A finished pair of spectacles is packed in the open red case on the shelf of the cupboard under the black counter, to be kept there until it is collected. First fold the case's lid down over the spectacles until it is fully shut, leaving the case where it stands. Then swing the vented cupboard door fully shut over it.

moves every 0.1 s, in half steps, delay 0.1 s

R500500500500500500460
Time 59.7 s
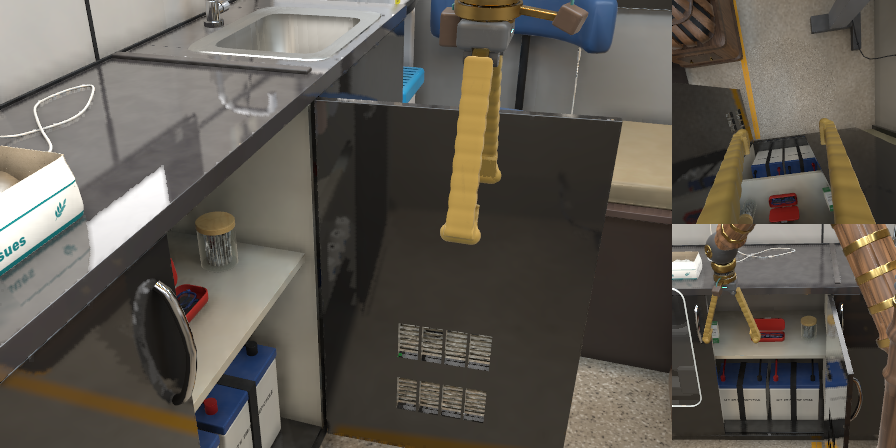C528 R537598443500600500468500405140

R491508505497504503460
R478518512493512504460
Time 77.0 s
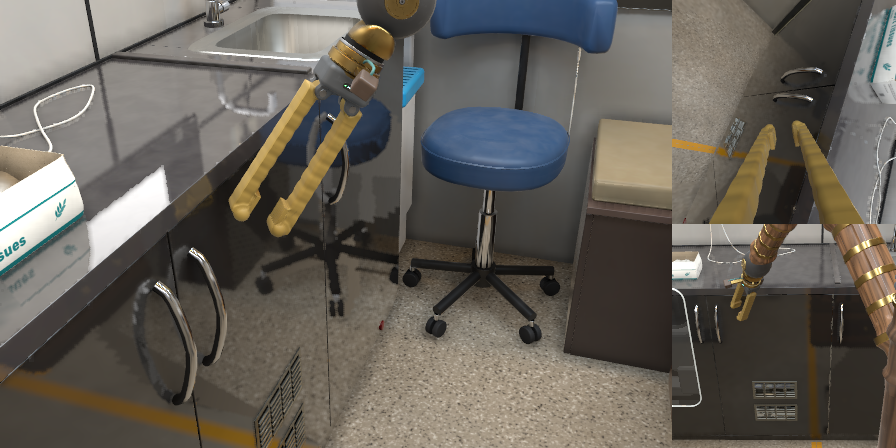C528 R472609461445582486421443477034

R597466475501500499540
R590468476500500497540
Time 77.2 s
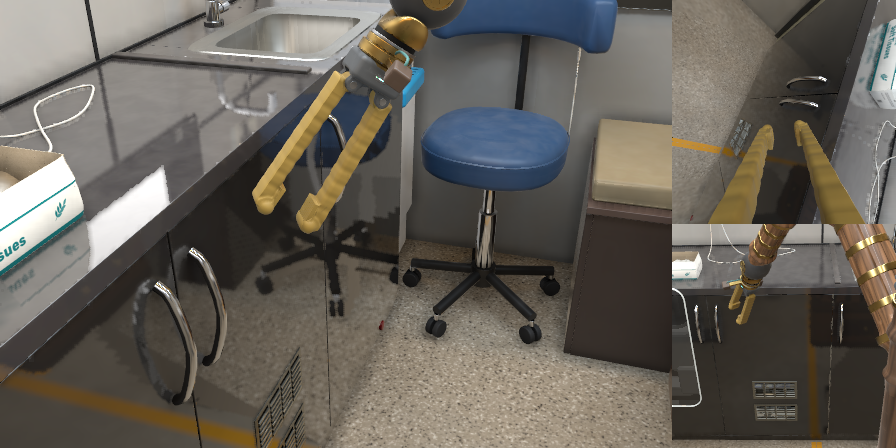C528 R482606458445582487421443476048

R579474476500500497540
R559482484500500497540
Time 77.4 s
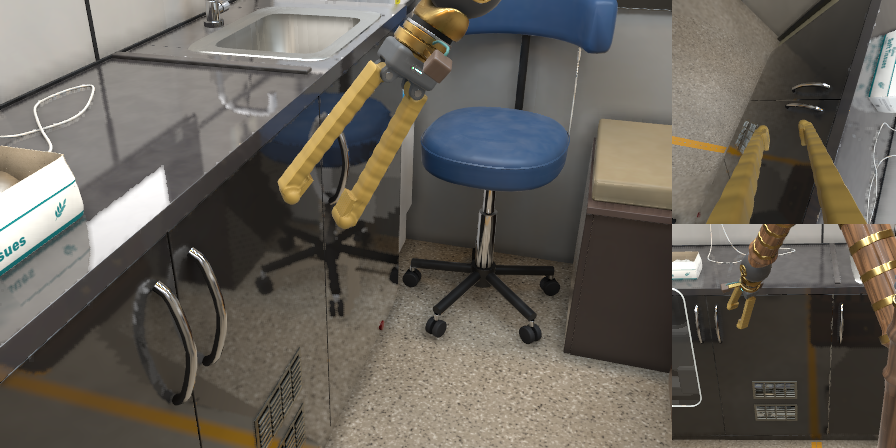C528 R492602456445582487421443476065

R537488490500500497540
R519492494499500499540
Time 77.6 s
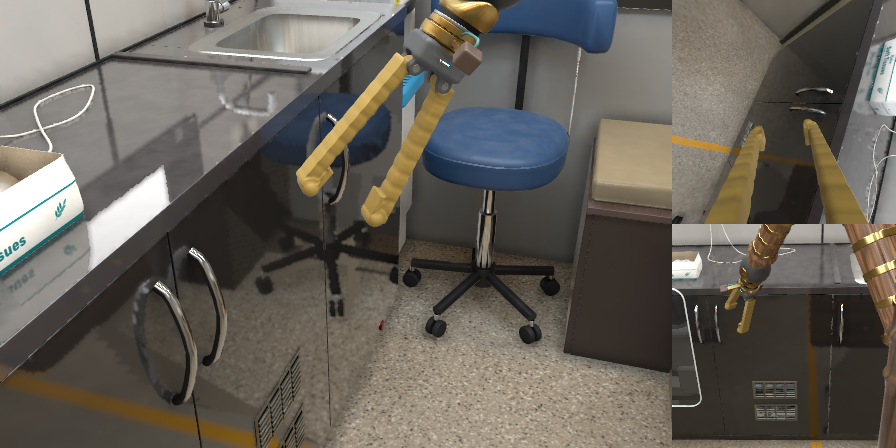C528 R498600454445582487421444476083

R507498496499500499540
R501502499501500499539
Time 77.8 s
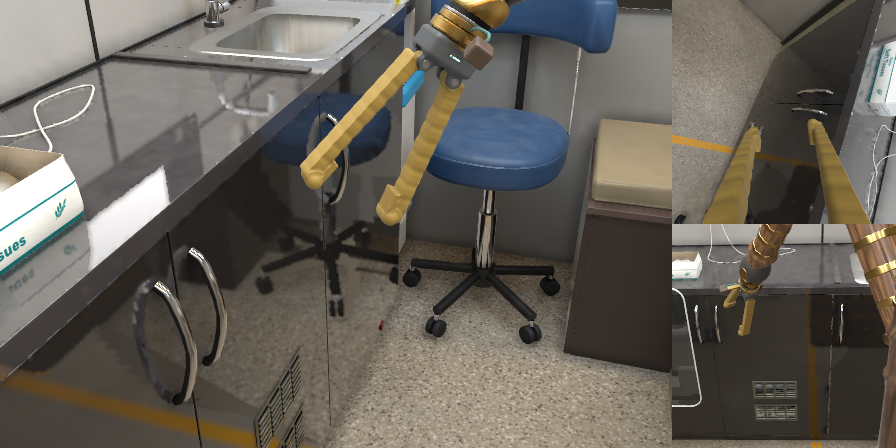C528 R500599453445583486421444477101

hold
R501500499500500500500
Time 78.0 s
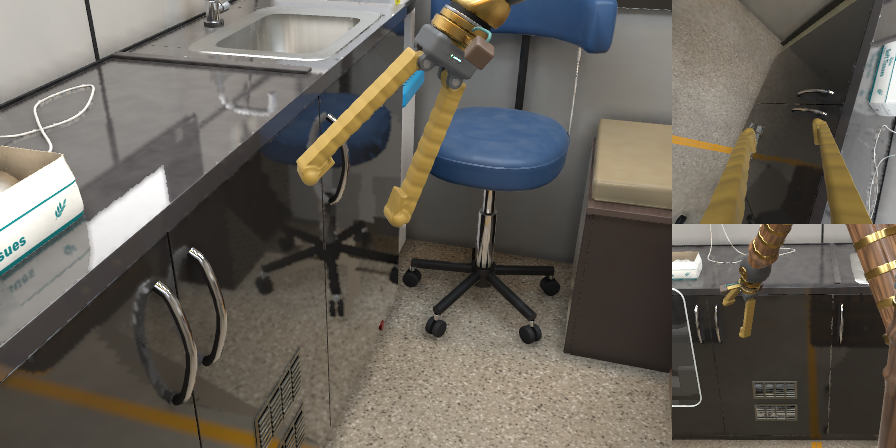C528 R501599453446583486421444476119

hold
hold
